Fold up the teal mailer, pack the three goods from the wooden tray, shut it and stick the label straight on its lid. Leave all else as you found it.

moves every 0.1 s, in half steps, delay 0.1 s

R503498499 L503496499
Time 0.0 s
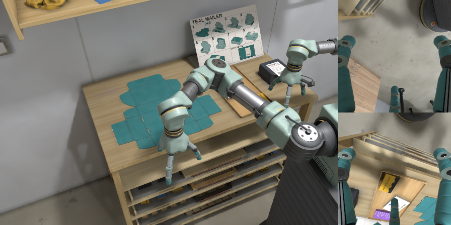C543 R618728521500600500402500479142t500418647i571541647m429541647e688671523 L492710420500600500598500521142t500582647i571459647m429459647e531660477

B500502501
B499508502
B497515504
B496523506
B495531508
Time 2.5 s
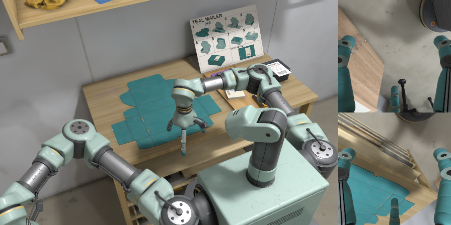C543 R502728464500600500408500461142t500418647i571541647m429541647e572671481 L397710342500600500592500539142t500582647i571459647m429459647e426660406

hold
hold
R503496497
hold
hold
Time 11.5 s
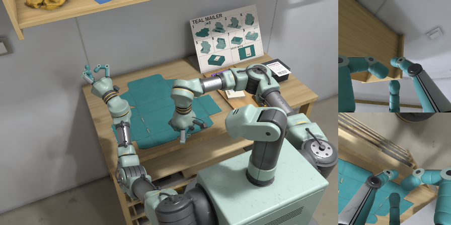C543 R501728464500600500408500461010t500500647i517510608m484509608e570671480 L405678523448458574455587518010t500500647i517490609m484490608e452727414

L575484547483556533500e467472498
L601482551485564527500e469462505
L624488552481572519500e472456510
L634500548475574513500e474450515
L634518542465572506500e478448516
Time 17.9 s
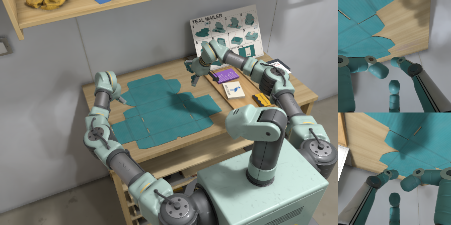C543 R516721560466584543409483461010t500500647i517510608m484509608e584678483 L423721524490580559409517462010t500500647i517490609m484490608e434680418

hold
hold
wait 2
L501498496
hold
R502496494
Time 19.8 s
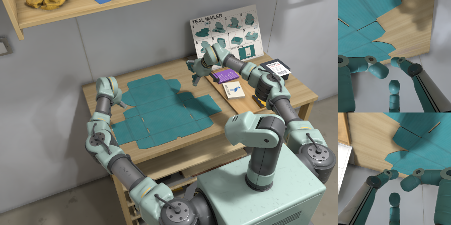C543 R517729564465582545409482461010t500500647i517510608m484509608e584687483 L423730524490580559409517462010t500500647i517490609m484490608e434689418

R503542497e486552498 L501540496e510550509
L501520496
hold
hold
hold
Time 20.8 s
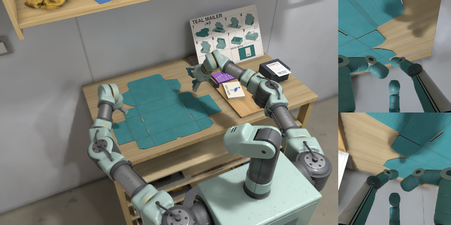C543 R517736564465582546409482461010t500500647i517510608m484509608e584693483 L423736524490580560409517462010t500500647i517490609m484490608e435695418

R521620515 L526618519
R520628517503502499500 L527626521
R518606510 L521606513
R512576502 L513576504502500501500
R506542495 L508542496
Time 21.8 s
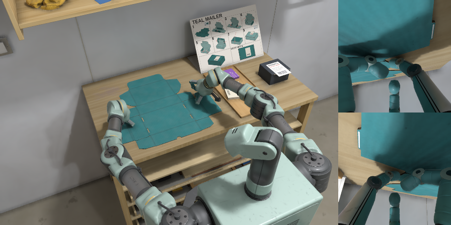C543 R521759568465581547409483462012t500504644i517510608m484509608e581707482 L426759528490579561409518462012t500496644i517490609m484490608e442708422

R499512491t500494504 Lt500507504
R498506485t500493504 L509508490
R501502477 L514502481t500508505
R507502464494500498500t500493504 L520502469494500498500
R513502452492498498500t500493504 L525502453490500497500t500508505
R521502440489498494500t500493504 L527504441487502496500
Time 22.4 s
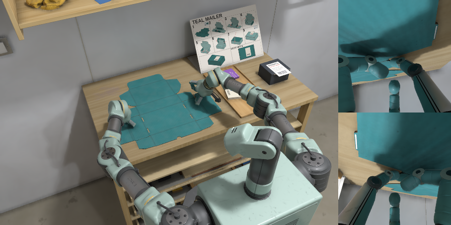C543 R521758564465582546409483462010t500501646i517510608m484509608e587706482 L429758525490580560409518462010t500499646i517490609m484490608e437708419

R525504434487498494500t500493504 L527504433485502495500
R528504431487498494500 L528506431483502493500t500506503
R530506432485498493500 L528508429483502493500
R532506426485496493500 L530508425483502493500
R533506420483496493500 L531508420481502494500
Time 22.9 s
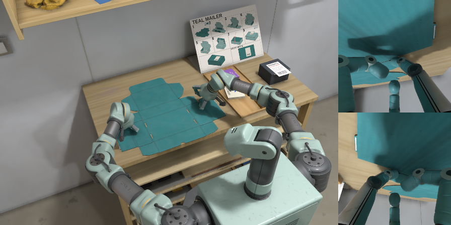C543 R525758553467585541409483462010t500500647i517510608m484509608e597705483 L434758515494584554409518462010t500501647i517490609m484490608e431707413

R533506420483496493500 L531506420481504494500
R532506424483498493500 L531506422482504492500
R530506430483498493500 L529508427482502492500t500505502
R530506432485498493500t500495502 L528508431483502493500
R527506439485498493500 L526506437483502495500
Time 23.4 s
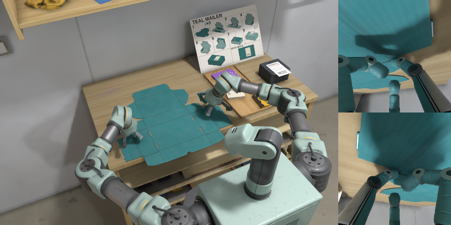C543 R531758538470590531409483462010t500500647i517510608m484509608e609703482 L440758499499590544409518461010t500500647i517490609m484490608e423705405

R523506446487498494500 L522506444485502495500
R516506463 L514506461
L507506477
R503504499 L497504497
R497502516 L489502513
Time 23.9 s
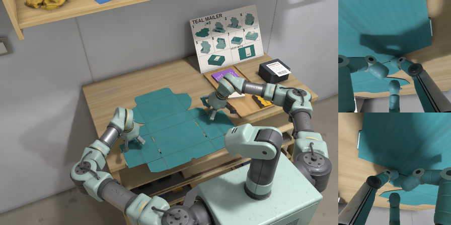C543 R534758532471592527409483462010t500500647i517510608m484509608e613702481 L443758493501592539409517461010t500500646i517490609m484490608e421704402

R493500529 L484500524
R491498537 L480500531
R493500529 L484500524
hold
hold
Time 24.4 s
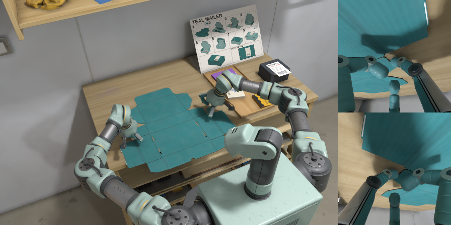C543 R533758537472592526409483462010t500499647i517510608m484509608e608702482 L440758498501592538410517461010t500500646i517490609m484490608e424703406

R500500500
Rt500496502 Lt500505503
hold
Rt500497502 L501502498
R497506501500498500500 L503506499
R494512505 L508512502500498500500
R487514500t500497502 L513514504
R482512497 L521514507
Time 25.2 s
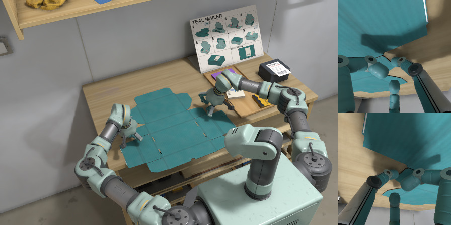C543 R532758538471592526410483461010t500500647i517510608m484509608e607702482 L440758498501592539410517461010t500501647i517490609m484490608e424704406

R479512493 L523512507
R482510492 L521512507
Lt500504503
R492508493 L510510501
R494504494 L510506501t500503502
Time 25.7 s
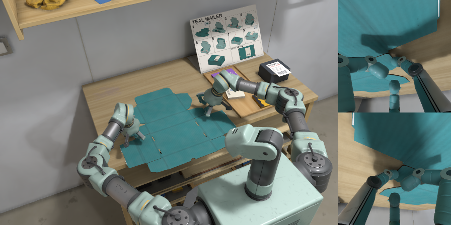C543 R530758537471592526410483461010t500499647i517510608m484509608e605702482 L443757499500592539410517460011t500502648i517490609m484490608e425704408

R494500494 L508502500
R494496494 L508498500t500502501
R495490494t500499501 L508492500
R494482494 L508484500t500499500
R494472494 L510474501
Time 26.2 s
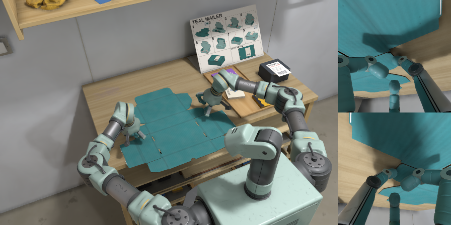C543 R529757537472592526409483461012t500497649i517510608m484509608e604702482 L443757500501592538410517460012t500504649i517490609m484490608e426703408

R490460493 L514462502
R485454489 L518454502
R478452485t500506497 L526452504t500494497
R470454482t500508496 L533452508
R466458481t500510495 L536458511t500491495
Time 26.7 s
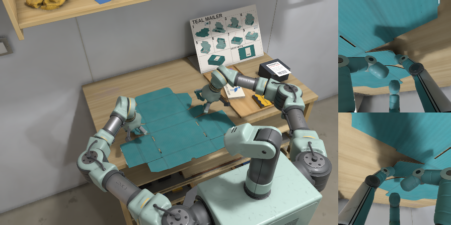C543 R527749536472592526409483461016t500491651i517510608m484509608e603697483 L446749501500592538410517460015t500509651i517490609m484490608e426698410

R464468480t500511494 L538466512t500489494
R470480482t500513493 L532480510
R481494488 L522492505
R508500500t500516492 L494500494t500487493
R531502510t500513493 L468506482t500487493
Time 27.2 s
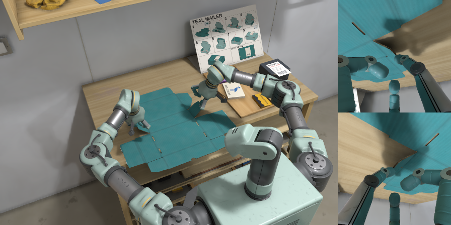C543 R523743535472592527409484461013t500495648i517510608m484509608e600694483 L449743502500592539410516460013t500505649i517490609m484490608e428695412

R533502508t500513493 L450532474t500487493
R525496506t500507495 L444556472t500491495
Rt500498502 L457572476t500501501
Rt500493504 L476576484t500506504
Rt500493505 L490556491t500507504
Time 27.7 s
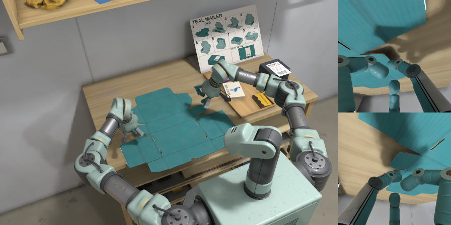C543 R527744536472592525410483461012t500504644i517510608m484509608e604694483 L441754498501592538410517460012t500496644i517490609m484490608e424701407

hold
L501510498t500502501
hold
hold
Lt500502502
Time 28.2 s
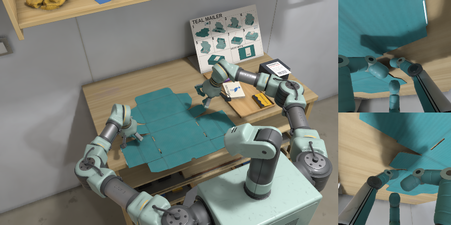C543 R528744536471592525410483461010t500500647i517510608m484509608e604694483 L440758498501592539410517460011t500498646i517490609m484490608e424704406

Lt500503502
R498500499
hold
Lt500504502
R500498500
Lt500505503
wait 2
R474500471485496502500 Lt500505503
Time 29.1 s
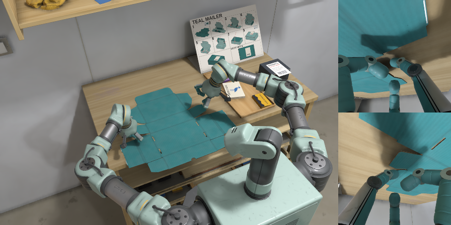C543 R527744537471592525410483461010t500500647i517510608m484509608e603694483 L440758498501592539410517460010t500499646i517490609m484490608e424704406

R444502445470492501500
R421504423458488501500 Lt500505503
R410506413453488502500
R406512412455488503500
R406524412459490504500 Lt500506503
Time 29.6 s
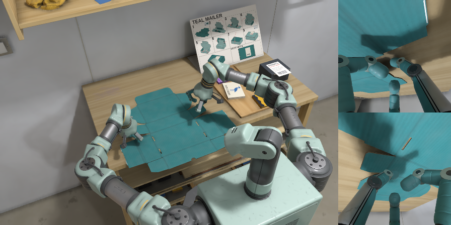C543 R515745525470595503412473461010t500500647i517510608m484509608e593694483 L440758498501592539410518460010t500499646i517490609m484490608e424704406

R418552426472494502500
R434576444
R458578466 L503504499t500507503
R479566481497500501500 L506506502
R494540492 L519506506
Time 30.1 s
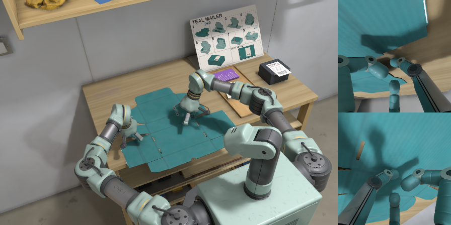C543 R501758512469594487414467462011t500502646i517510608m484509608e579702482 L440758498501592539410518460010t500499646i517490609m484490608e424704406

L532504512
Rt500494503 L539502516
L539496516
Rt500492505 L535480515495500496500
Rt500491505 L532462512494502494500t500502501
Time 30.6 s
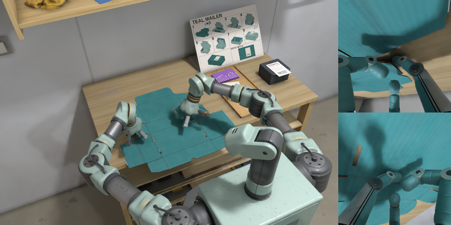C543 R501759512468594487414466463014t500507642i517510608m484509608e579703482 L446757501501592538410517460012t500504648i517490609m484490608e426704409

Rt500490506 L535448515492502491500t500499500
Rt500489507 L541444517493502489500t500497499
Rt500488507 L548452521491502489500t500496498
Rt500486508 L557462524491502489500t500495497
Rt500485508 L563476526491504489500t500494497
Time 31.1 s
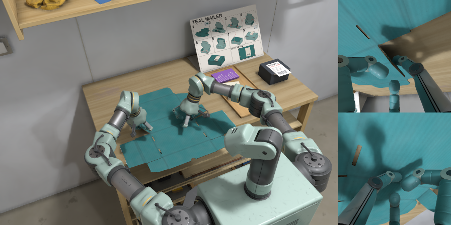C543 R501759512468594487414466463014t500506643i517510608m484509608e579703482 L454748505508594533411521460012t500503648i517490609m484490608e433697417

Rt500484508 L565490527491504489500
Rt500484509 L562506528491504489500t500495498
Rt500483509 L559520527491502489500
Rt500482509 L554532523491502489500
Rt500482509 L545540518492502491500
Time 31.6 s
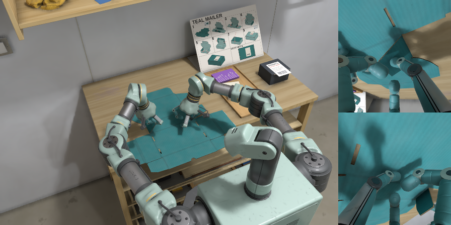C543 R501759512468594487414465463013t500504643i517510608m484509608e579703482 L465749509515595527411525461011t500498646i517490609m484490608e442697424

Rt500481510 L534546513
Rt500480510 L524544510497502497500
Rt500479510 L515532505t500501500
Rt500478510 L508512500501500498500
Rt500478510 L502466494501500496500t500503502
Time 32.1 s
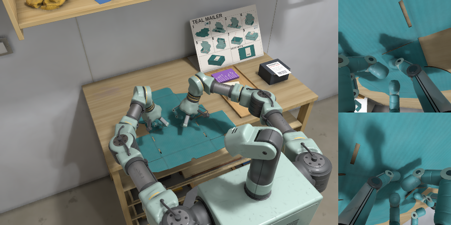C543 R500758512468594487414465462012t500504644i517510608m484509608e579703482 L471756512519595524412527461012t500496644i517490609m484490608e449701428

Rt500477510 L503426484504500493500t500504503
L507402458506498489500t500504502
Rt500476511 L517410426508494482500
Rt500475511 L530438396509492478500t500501500
L541468377510490474500
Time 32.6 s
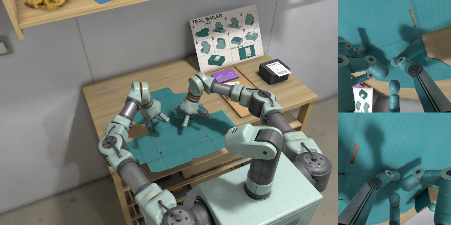C543 R500758512467594487414465462011t500503645i517510608m484509608e579703482 L474742503526592528416536460010t500501647i517490609m484490608e437697420

Rt500474511 L548488368511490472500t500499500
Rt500474510 L555500366513488471500
Rt500473510 L562512371513488471500
L569522375512488468500
Rt500473510 L574530379512488468500
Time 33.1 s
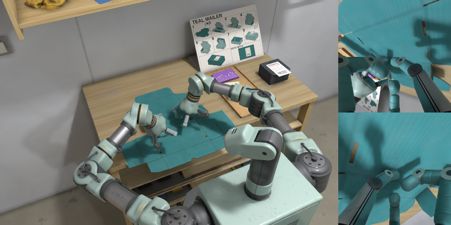C543 R500758512467594487414465462011t500502646i517510608m484509608e579703482 L485742478540583539428555458010t500500647i517490609m484490608e421711401

Rt500473510 L576534379513488466500
Rt500472510 L577536382514488469500
L578542386514488469500
L569562406510490474500e519624418
R506522500 L559578433508494480500e541636423
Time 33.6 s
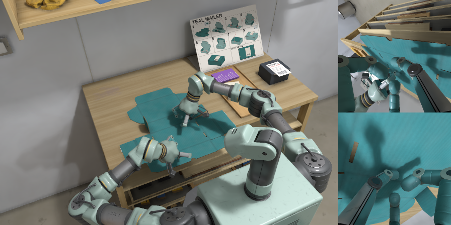C543 R500758512467594487414465462010t500501646i517510608m484509608e579703482 L500750456552569550445572459010t500500647i517490609m484490608e418731383

L538566459504496487500e541608444
Le527564467
hold
L504504499
hold
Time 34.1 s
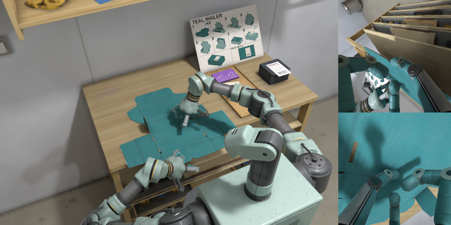C543 R500758512467594487414465462010t500501646i517510608m484509608e578703482 L505758451555565553450576459010t500500647i517490609m484490608e423745376

Rt500472509
hold
Rt500473509
Rt500473510 L501500503
L501500504
Rt500474510
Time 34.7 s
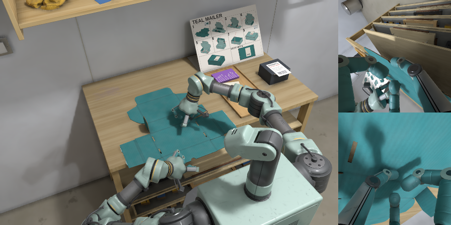C543 R500758512467594487414465462010t500500645i517510608m484509608e578703482 L505759451555565553450576459010t500500647i517490609m484490608e424745376

L501500504
hold
Rt500475510
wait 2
L499520504e510518488
Rt500476510 L494540511e521534481
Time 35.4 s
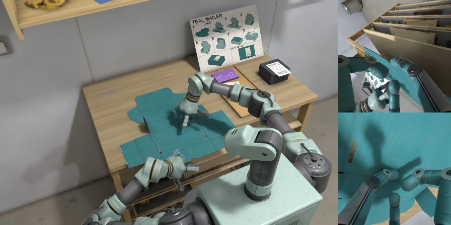C543 R500758512467594487414465462010t500500645i517510608m484509608e578703482 L505759451555565553450576459010t500500647i517490609m484490608e424745376

L487540529
L482522545
L484494543499500502500
Rt500476510 L489470534499500504500
L493452523494504513500
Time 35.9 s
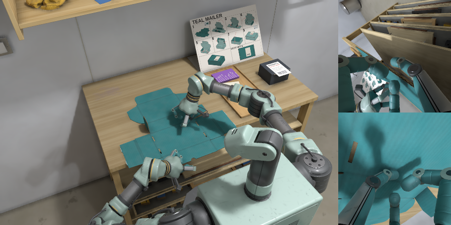C543 R500758512468594487414465462010t500500645i517510608m484509608e578703482 L502764457555565552450576459010t500500647i517490609m484490608e426748376

L497442518490506524500
L495438522486508531500
L494438527485510535500
Rt500476511 L489442536485510535500t500498499
L488446544484510537500t500497498
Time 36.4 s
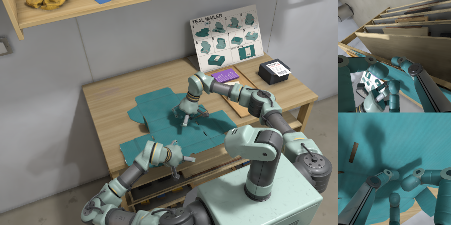C543 R500758512467594487414465462010t500501645i517510608m484509608e578703482 L500754461546577545436563456011t500502648i517490609m484490608e425733394

L485452556482512538500
L482460564480512538500t500497498e524380591
Rt500474510 L478470569484510531500
L473482573t500497499
Rt500475509 L471500573
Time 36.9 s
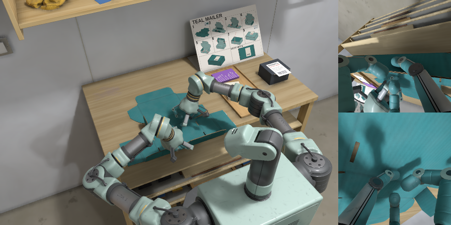C543 R500758512467594487414465463011t500502646i517510608m484509608e578703482 L496747471529590532421542455010t500501647i517490609m484490608e429713410

L470514570t500496498
L473526561
Rt500473510 L478532552501500503500
L485528535
L492516518
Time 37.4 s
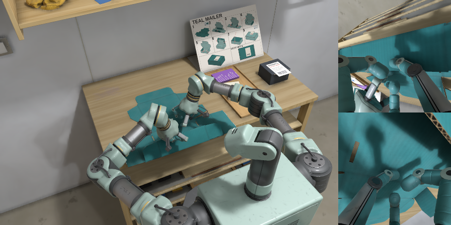C543 R500758512467594487414465462011t500502646i517510608m484509608e578703482 L491750482527591530419539455013t500495643i517490609m484490608e432713413

L501496498
Rt500473509 L510480480
L519472458t500506504
L527472439500498500500t500508505
L528482431501498496500t500509505
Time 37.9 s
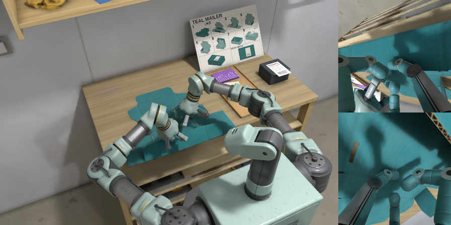C543 R500758512467594487414465462010t500501646i517510608m484509608e578703482 L493747480527591531419539456013t500495644i517490609m484490608e430712412

L527492433504498493500t500508505
L525506439507496485500t500506504
L518514443510496482500t500503502
L492522439506506494500t500499499
Rt500475510 L461526431503520511500t500496497
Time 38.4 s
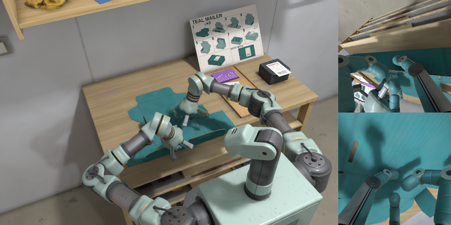C543 R500758512467594487414465462010t500500645i517510608m484509608e578703482 L497747468531588535423545455013t500505650i517490609m484490608e427717406

L431524426500530525500
L412518426499534531500t500497499
L394512437499532531500
L387508452498528527500t500499500
L413504469
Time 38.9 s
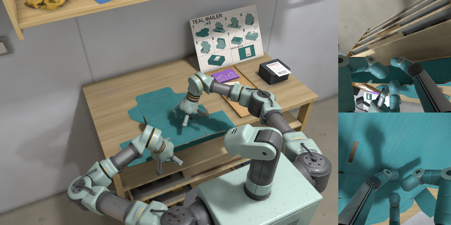C543 R500758512467594487414465462010t500500646i517510608m484509608e578703482 L482752454524592531410533472010t500500647i517490609m484490608e415713390

Rt500476510 L450500484497510510500
hold
hold
Rt500477510
hold
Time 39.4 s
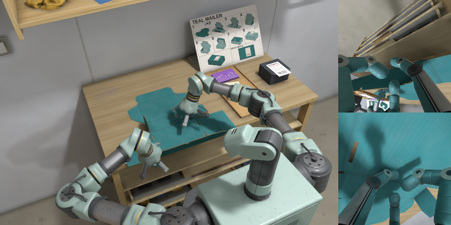C543 R500758512467594487414465462010t500501646i517510608m484509608e578703482 L473752451521594528407528477010t500500647i517490609m484490608e412711385

L499498504
L483494515500502500500
Rt500475509 L466490529
L460482542497500501500
L463476551495496503500
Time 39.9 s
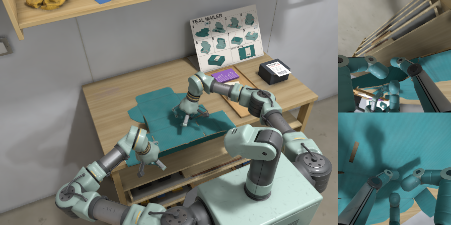C543 R500758512467594487414465462010t500501646i517510608m484509608e579703482 L469751453521594528406527478010t500500647i517490609m484490608e412710385

L479474560487488507500
L492472567482482509500
L508474568478480510500
L523474568477482507500
L537478562476488503500t500499499
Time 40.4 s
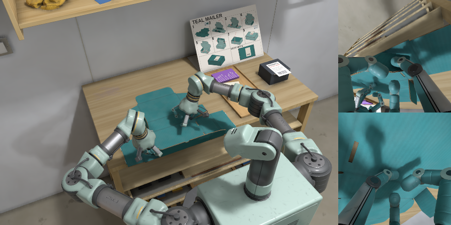C543 R500758512468594487414465462010t500501645i517510608m484509608e578703482 L466746466514597518408520466010t500501648i517490609m484490608e419702399

L547482557478494497500
Rt500476510 L559486546478500495500
L569492534479502493500t500497498
L576498518480504492500
L581504502480504492500
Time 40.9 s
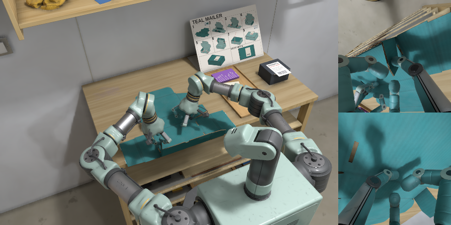C543 R500758512467594487414465462010t500501645i517510608m484509608e579703482 L478744475517598503409517462010t500501647i517490609m484490608e431698414

L576514484480504492500
L569520473482504492500t500498499
L548518475485502493500
L523510486493502496500
L492494506502500501500
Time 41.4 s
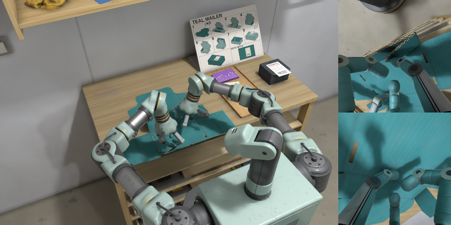C543 R500758512467594487414465462010t500501645i517510608m484509608e579703482 L489747471522597491409517462010t500499646i517490609m484490608e436700419

L464482522511498504500
L438478525518496508500t500501501
L424476516520496508500
L426454489521496507500
L429432465520494504500
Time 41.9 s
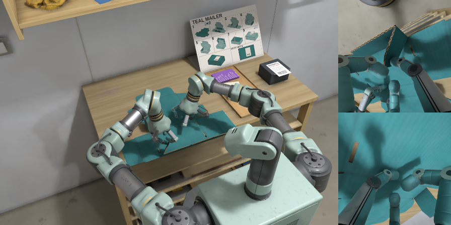C543 R500758512467594487414465462010t500501645i517510608m484509608e579703482 L478743474518598502409517462010t500499646i517490609m484490608e431697415

L420440448520488496500
L404468438521482488500
L388496436521478479500
L381516438522478476500
L381530439520478475500
